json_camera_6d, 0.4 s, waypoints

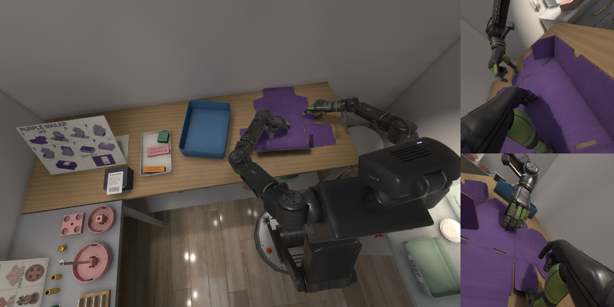R 477 -228 1296, -35 28 90, -90 -37 -23, 42, tips 14 6 116, 15 85 117, 6 43 75, -10 40 66, -22 39 60. L 277 -124 1272, 4 36 93, -98 21 -4, 96, tips 13 9 124, 21 -100 126, 4 -105 124, -12 -102 122, -28 -101 104. Base. Camera 1130, -3 -41 -91
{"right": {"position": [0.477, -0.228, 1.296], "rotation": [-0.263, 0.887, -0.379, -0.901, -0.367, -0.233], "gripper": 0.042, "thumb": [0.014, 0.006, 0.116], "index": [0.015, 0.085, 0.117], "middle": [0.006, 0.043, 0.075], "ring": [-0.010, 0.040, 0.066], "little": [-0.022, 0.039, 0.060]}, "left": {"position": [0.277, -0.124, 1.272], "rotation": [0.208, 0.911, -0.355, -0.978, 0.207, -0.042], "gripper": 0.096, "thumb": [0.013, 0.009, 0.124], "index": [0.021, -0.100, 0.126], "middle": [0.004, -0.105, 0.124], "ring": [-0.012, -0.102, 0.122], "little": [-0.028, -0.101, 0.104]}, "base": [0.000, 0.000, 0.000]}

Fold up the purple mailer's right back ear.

{"right": {"position": [0.460, -0.238, 1.271], "rotation": [-0.262, 0.885, -0.385, -0.896, -0.372, -0.243], "gripper": 0.027, "thumb": [0.018, 0.013, 0.115], "index": [0.015, 0.085, 0.117], "middle": [0.006, 0.044, 0.075], "ring": [-0.010, 0.040, 0.066], "little": [-0.022, 0.039, 0.060]}, "left": {"position": [0.275, -0.115, 1.283], "rotation": [0.207, 0.908, -0.365, -0.978, 0.200, -0.058], "gripper": 0.081, "thumb": [0.015, 0.003, 0.125], "index": [0.021, -0.097, 0.125], "middle": [0.004, -0.104, 0.125], "ring": [-0.012, -0.097, 0.122], "little": [-0.028, -0.097, 0.106]}, "base": [0.000, 0.000, 0.000]}
